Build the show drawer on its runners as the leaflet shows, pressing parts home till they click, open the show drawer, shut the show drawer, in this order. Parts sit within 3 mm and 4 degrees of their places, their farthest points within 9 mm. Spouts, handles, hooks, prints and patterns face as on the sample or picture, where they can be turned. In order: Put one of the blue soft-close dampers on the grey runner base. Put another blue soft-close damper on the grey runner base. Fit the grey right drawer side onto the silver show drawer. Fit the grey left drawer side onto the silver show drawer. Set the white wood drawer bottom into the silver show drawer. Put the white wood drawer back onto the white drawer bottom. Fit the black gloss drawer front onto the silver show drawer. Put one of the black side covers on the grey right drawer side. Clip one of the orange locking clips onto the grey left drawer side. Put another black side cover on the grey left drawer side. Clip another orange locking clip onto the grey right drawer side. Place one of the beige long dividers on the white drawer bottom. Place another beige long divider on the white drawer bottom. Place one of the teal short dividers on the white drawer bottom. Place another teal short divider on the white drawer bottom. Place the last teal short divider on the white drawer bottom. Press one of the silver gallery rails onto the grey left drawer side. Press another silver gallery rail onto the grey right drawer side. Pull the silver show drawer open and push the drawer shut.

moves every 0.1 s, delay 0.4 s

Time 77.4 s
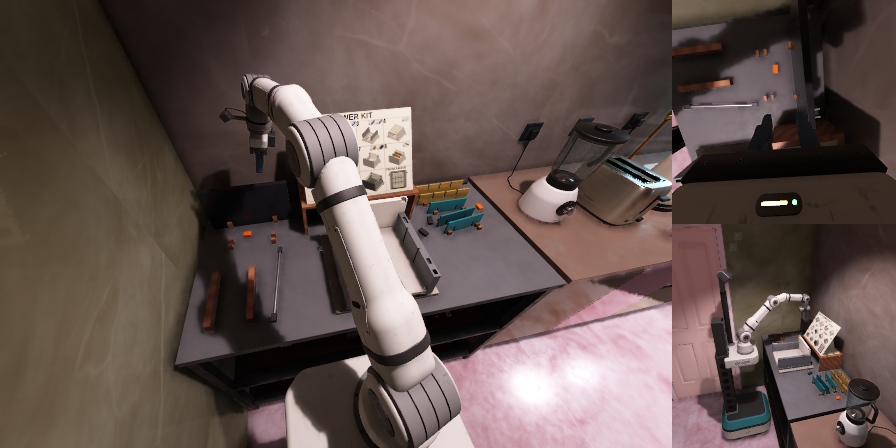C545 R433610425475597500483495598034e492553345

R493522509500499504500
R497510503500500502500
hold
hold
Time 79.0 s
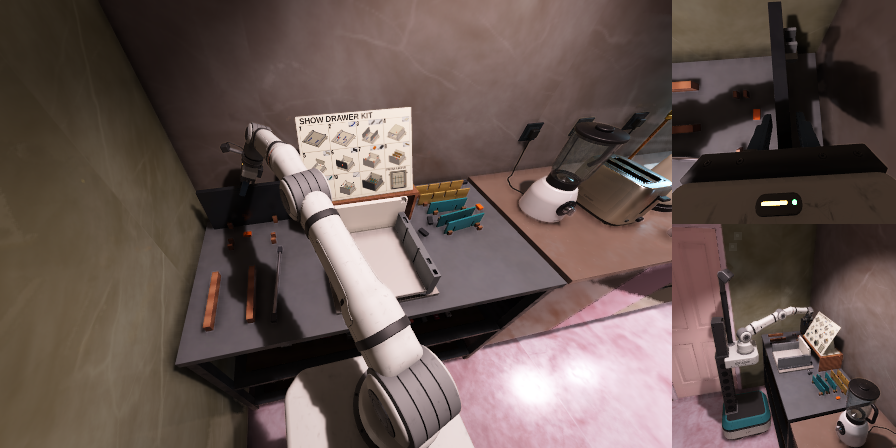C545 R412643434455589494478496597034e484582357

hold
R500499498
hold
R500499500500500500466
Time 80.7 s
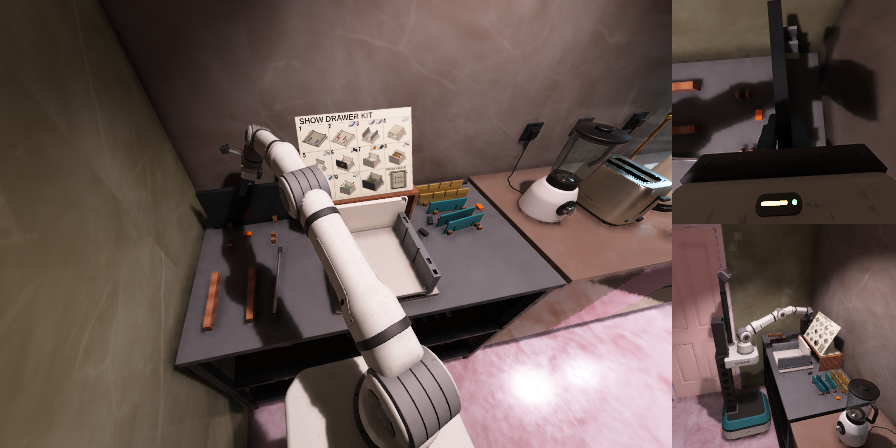C545 R412641433456589493478497598018e485579356

R512467469498503500500
R517471460498504500500
R524473453497504500500
R529474450497502499500
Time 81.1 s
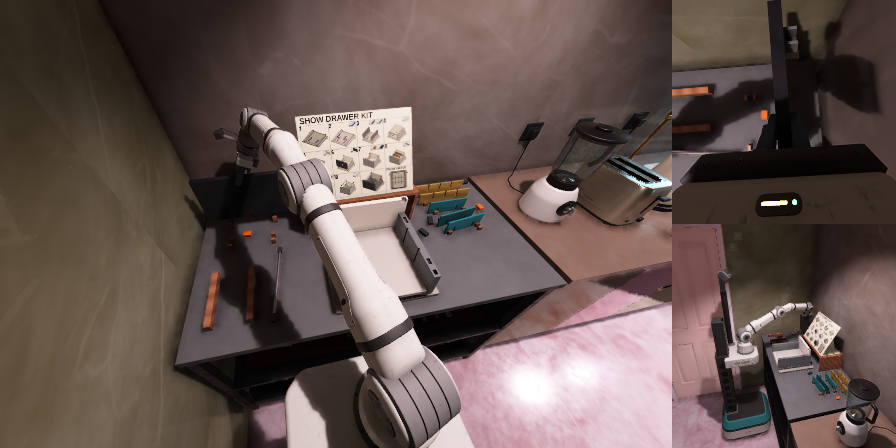C545 R413626429455589494480497598018e487569352

R534476450497501498500
R536479451497501499500
R539481451497500500500
R542482453497499500500
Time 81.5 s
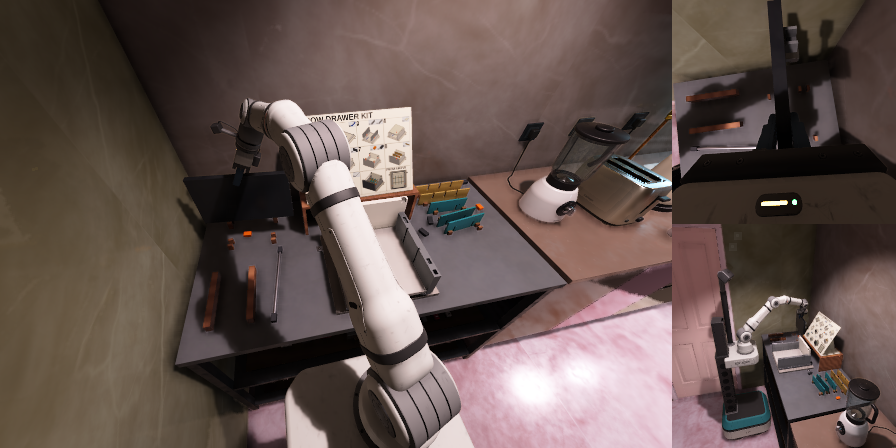C545 R423615411455589493485501599018e495543336

R544484454497499499500
R544486455498499499500
R546487457498498499500
R547488458498498500500
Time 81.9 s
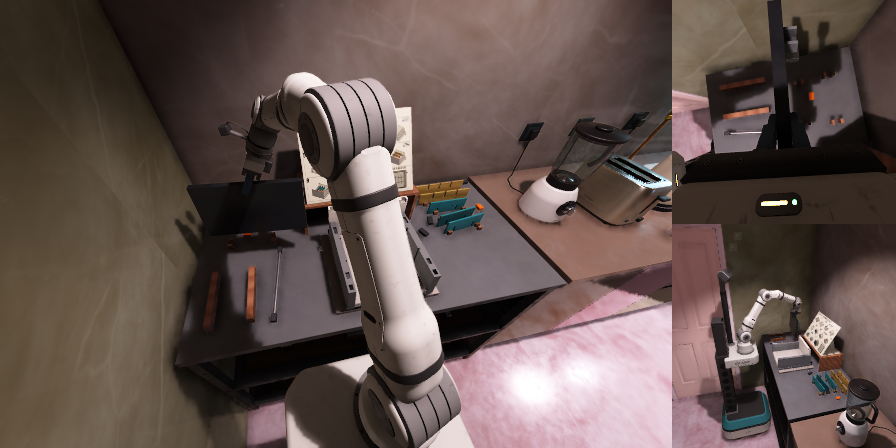C545 R439608390456589489486505599018e508526319

R549490460498497500500
R550492461499497500500
R551493462499497500500
R551494464499497500500
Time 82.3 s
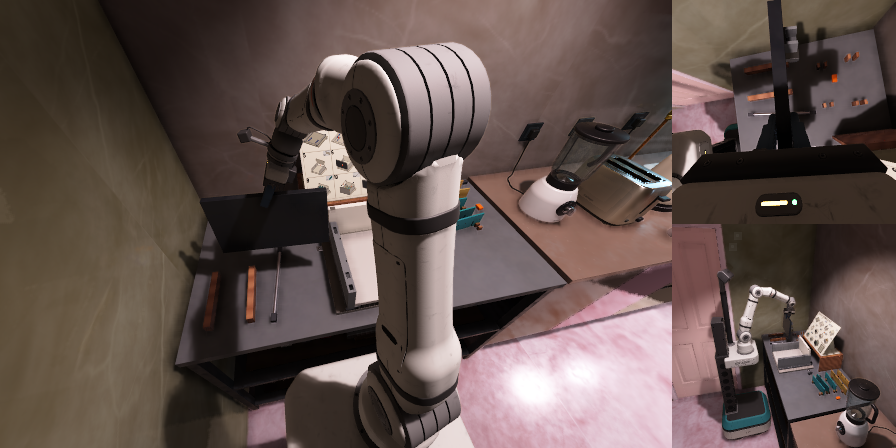C545 R458604372457589486484508598018e520517301

R553495466499497500500
R554497467500497500500
R555500468500497500500
R555502470500497500500
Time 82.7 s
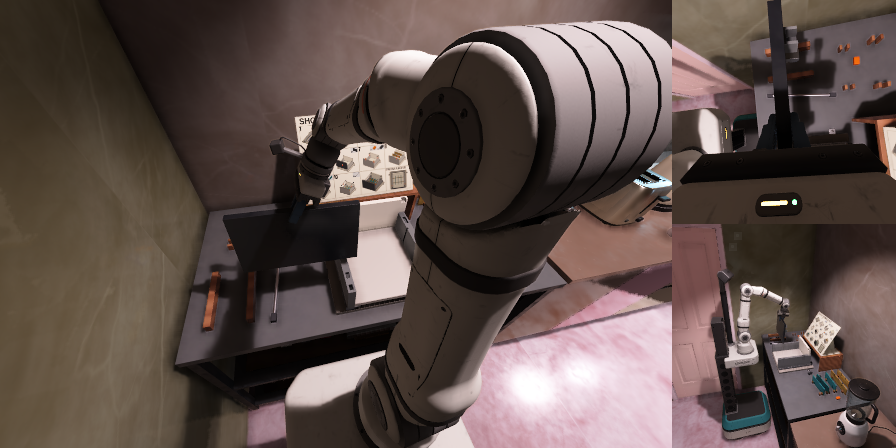C545 R480602356457589483480509598018e529513283

R556504473501498500500
R557507476501498500500
R558512478502498500500
R557517483502499500500
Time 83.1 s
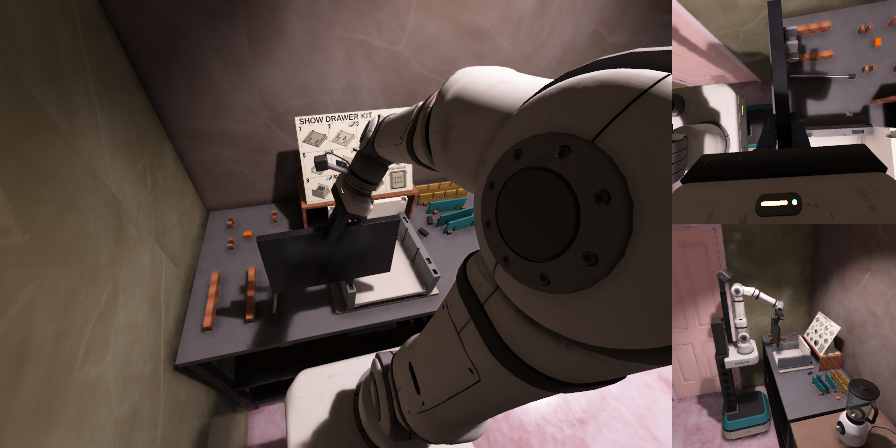C545 R503603342458589481476509597018e532513268

R554525491503501501500
R549533498503502501500
R537539509503502501500
R523540517502502500500
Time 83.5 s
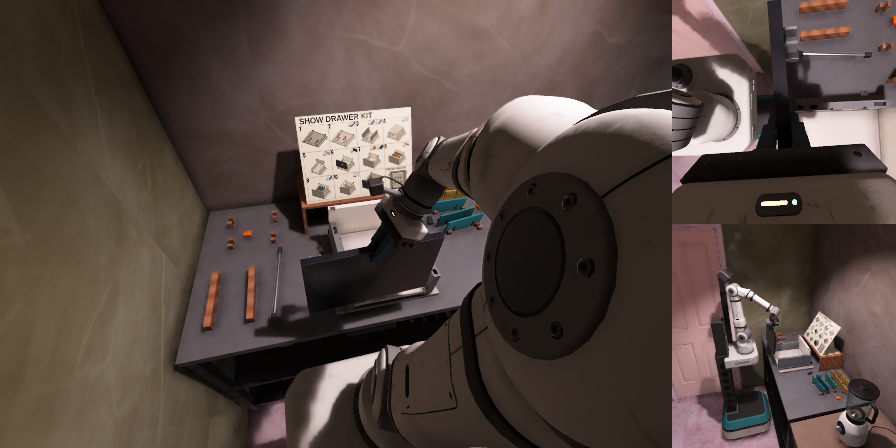C545 R527609333457589484474505596018e528513263

R511530518501502500500
R504518514
R501507508
hold
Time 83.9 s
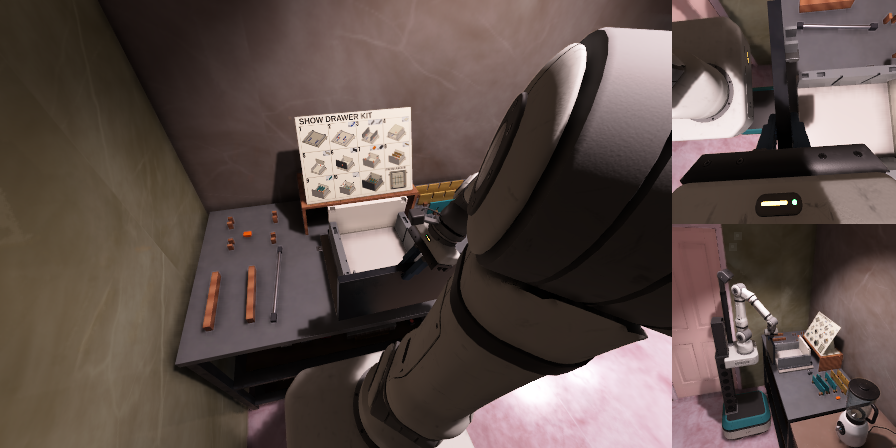C545 R542627336456589490477500597018e534513278

hold
hold
R501500503
R500504506
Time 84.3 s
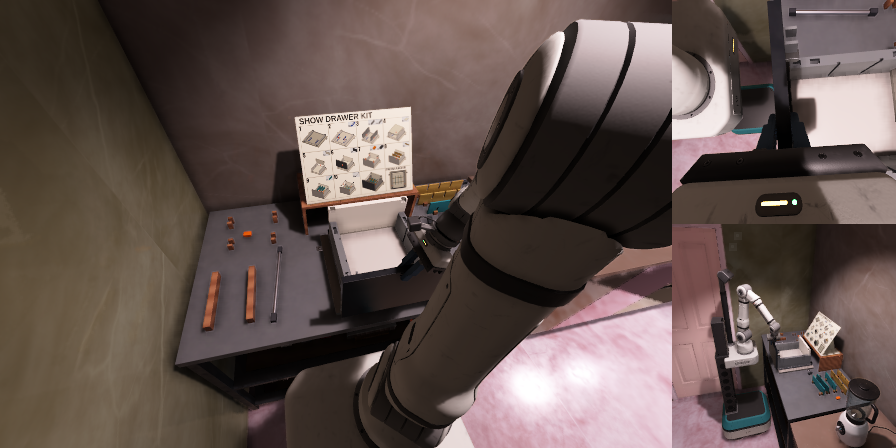C545 R543631339456589490478500597018e537514285

R500507506
R500507502
R500504499
hold
hold
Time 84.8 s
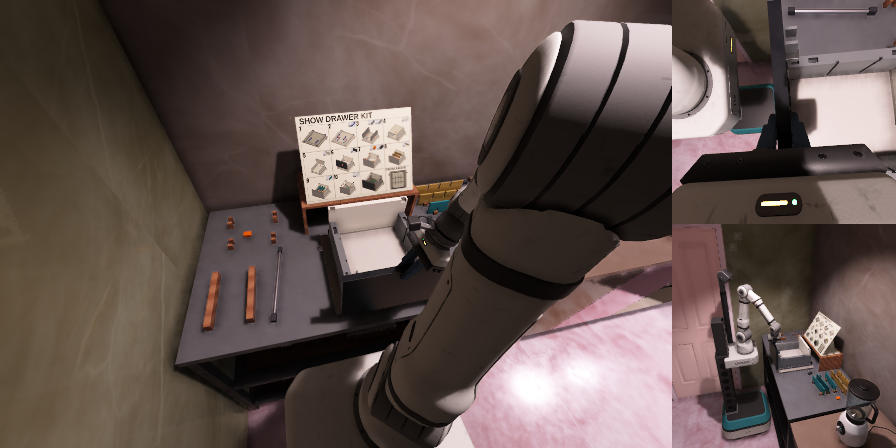C545 R543633341456589490478500598018e539514288

hold
hold
R500498500
R499498500
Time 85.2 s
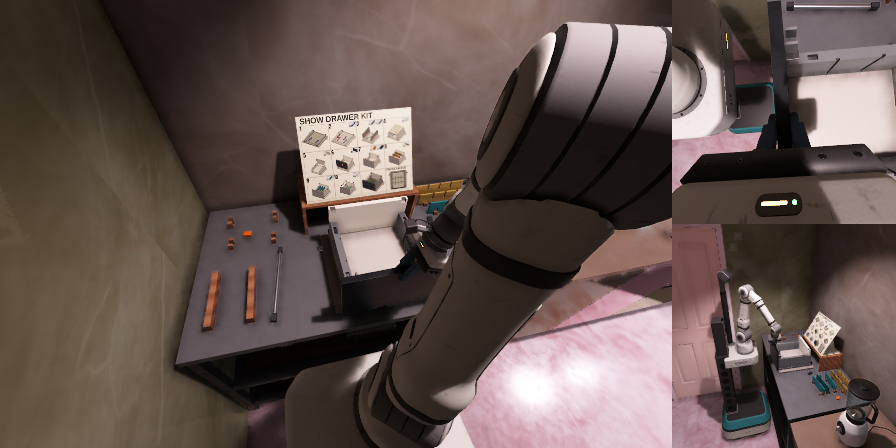C545 R543634341457590491478500597018e539514289

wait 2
R500501500
R500505500
R501506500
R501504500
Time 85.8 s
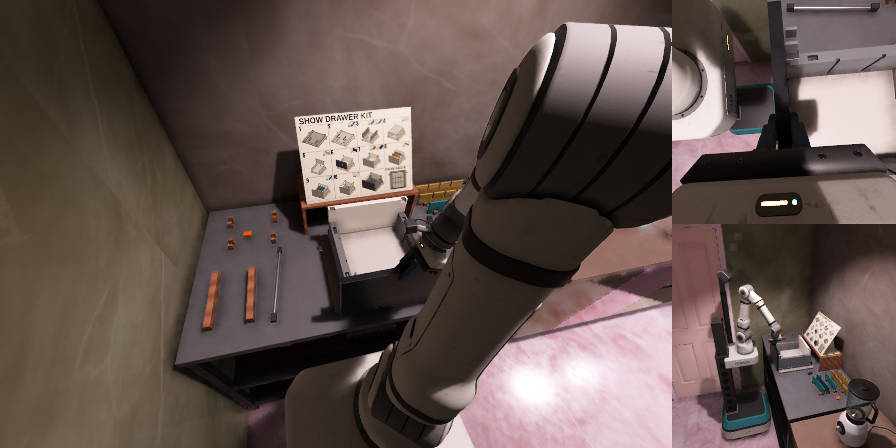C545 R542635341456589490478500598018e539514289

hold
hold
R500500500500500499500
R500502500500500499510
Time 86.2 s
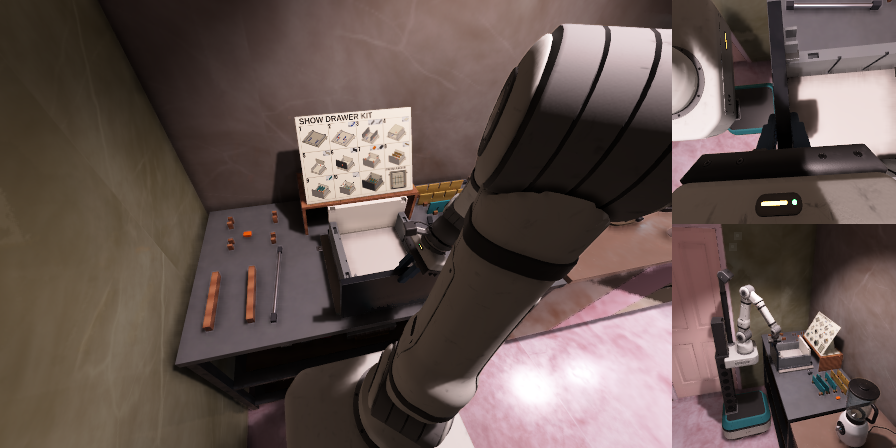C545 R542637341455589490478500598018e540515291

R500502500500500499509
hold
hold
R500498499
R500490499
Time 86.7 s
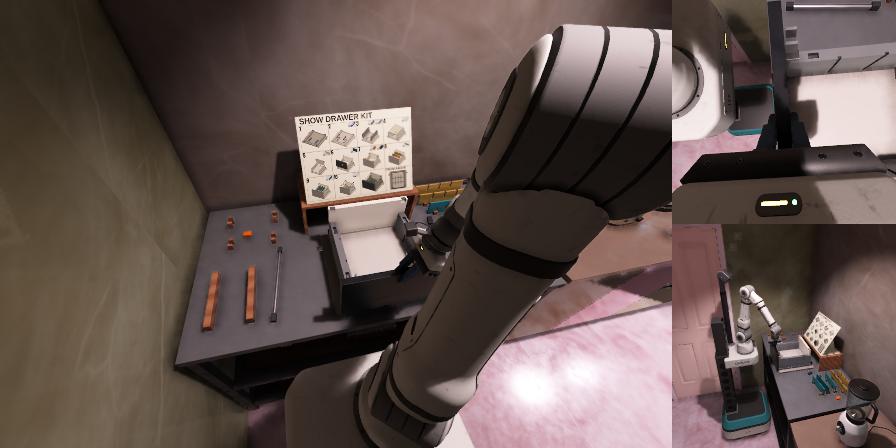C545 R542637341455589490478499598018e540515292

R500480500
R501471503500501499500
R505469508499504498500
R514477521496509496500
